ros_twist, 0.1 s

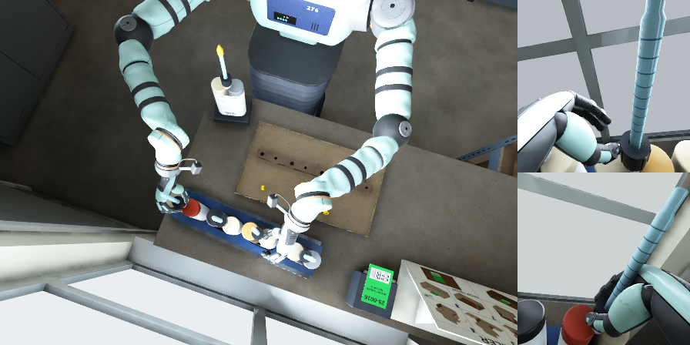R 707 -139 242, 21 41 -89, 89 -45 0, 20, tips 14 23 104, 17 51 104, 3 60 105. L 734 110 243, 21 -52 -82, -93 -37 -1, 27, tips 10 -22 104, 18 -62 106, 3 -62 105. Base. Camera 721 89 1061, -20 -7 -98, -31 95 0

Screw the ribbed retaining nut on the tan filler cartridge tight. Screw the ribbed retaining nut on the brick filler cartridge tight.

right_twist: {linear: {x: 0.000, y: 0.000, z: 0.000}, angular: {x: 0.00, y: 0.00, z: 0.00}}
right_gripper: {position: 0.023}
right_thumb: {thumb_x: -0.001, thumb_y: -0.016, thumb_z: -0.001}
right_index: {index_x: 0.000, index_y: 0.000, index_z: 0.000}
right_middle: {middle_x: -0.002, middle_y: 0.014, middle_z: 0.001}
left_twist: {linear: {x: -0.026, y: 0.007, z: -0.002}, angular: {x: -0.07, y: 0.03, z: 0.00}}
left_gripper: {position: 0.060}
left_thumb: {thumb_x: 0.008, thumb_y: 0.020, thumb_z: 0.002}
left_index: {index_x: 0.000, index_y: 0.000, index_z: 0.000}
left_middle: {middle_x: 0.000, middle_y: 0.000, middle_z: 0.000}
cmd_vel: {linear: {x: 0.000, y: 0.000}, angular: {z: 0.00}}
